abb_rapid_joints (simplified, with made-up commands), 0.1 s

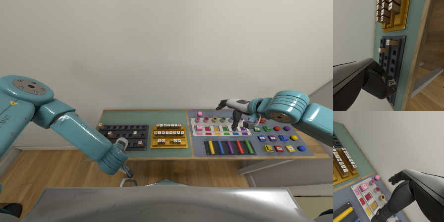R joints 27 70 -34 134 48 -66 39, 399 -272 202, 0 0 -100, 96 30 0, 96, tips 15 -12 123, 21 106 124, 4 106 125. L joints 86 29 -141 133 28 -96 98, 287 252 68, -7 61 -79, -95 19 24, 4, tips 15 -32 124, 17 -57 125, 6 -44 63. Torso joints 396. Base. Head 0 53. Camera 115 0 625, 61 0 -80, 0 -100 0
T_ROB_R: MoveAbsJ [26.7,70.5,-33.8,133.8,47.9,-65.7,38.8], v10, fine, tool0;
T_ROB_R: g_MoveTo 96.0;
T_ROB_R: Set_thumb [15.0,-12.0,123.1];
T_ROB_R: Set_index [21.2,105.6,124.3];
T_ROB_R: Set_middle [4.0,106.3,125.3];
T_ROB_L: MoveAbsJ [85.8,28.5,-141.2,133.1,27.5,-96.2,97.8], v10, fine, tool0;
T_ROB_L: g_MoveTo 3.7;
T_ROB_L: Set_thumb [15.2,-31.9,123.9];
T_ROB_L: Set_index [17.1,-57.0,125.4];
T_ROB_L: Set_middle [6.4,-44.2,63.2];
Set_torso [396.4];
Set_base [0.0,0.0,0.0];
Set_head [0.1,52.7];

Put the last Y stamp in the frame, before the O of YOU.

T_ROB_R: MoveAbsJ [26.9,70.5,-33.7,133.9,48.1,-65.9,38.8], v10, fine, tool0;
T_ROB_L: MoveAbsJ [88.7,39.6,-138.8,137.5,23.7,-86.3,85.4], v500, fine, tool0;
T_ROB_L: g_MoveTo 0.0;
T_ROB_L: Set_thumb [17.1,-47.8,119.1];
T_ROB_L: Set_index [18.9,-41.8,119.4];
T_ROB_L: Set_middle [6.3,-44.2,63.0];
Set_torso [395.0];
